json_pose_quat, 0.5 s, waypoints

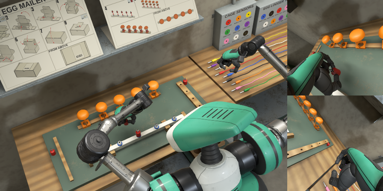R 531 -396 183, 1 1 -100, 90 43 1, 10, tips 17 30 106, 18 65 108, 6 44 74, -10 40 66, -21 39 60. L 562 146 100, 0 1 -100, -69 -72 -1, 8, tips 18 -30 106, 18 -63 108, 7 -45 62, -10 -43 56, -22 -42 51. Base. Camera -423 447 1306, 65 -27 -71, -46 -88 -9
{"right": {"position": [0.531, -0.396, 0.183], "rotation": [0.001, -0.535, -0.845, -0.007], "gripper": 0.010, "thumb": [0.017, 0.030, 0.106], "index": [0.018, 0.065, 0.108], "middle": [0.006, 0.044, 0.074], "ring": [-0.010, 0.040, 0.066], "little": [-0.021, 0.039, 0.060]}, "left": {"position": [0.562, 0.146, 0.100], "rotation": [0.007, -0.928, 0.374, 0.002], "gripper": 0.008, "thumb": [0.018, -0.030, 0.106], "index": [0.018, -0.063, 0.108], "middle": [0.007, -0.045, 0.062], "ring": [-0.010, -0.043, 0.056], "little": [-0.022, -0.042, 0.051]}, "base": [0.000, 0.000, 0.000]}

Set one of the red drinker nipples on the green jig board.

{"right": {"index": [0.018, 0.064, 0.108], "ring": [-0.010, 0.040, 0.065]}, "left": {"position": [0.595, 0.127, 0.045], "rotation": [0.005, -0.698, 0.717, -0.001], "gripper": 0.000, "thumb": [0.019, -0.038, 0.102], "index": [0.019, -0.053, 0.103], "ring": [-0.010, -0.042, 0.056], "little": [-0.021, -0.041, 0.051]}}
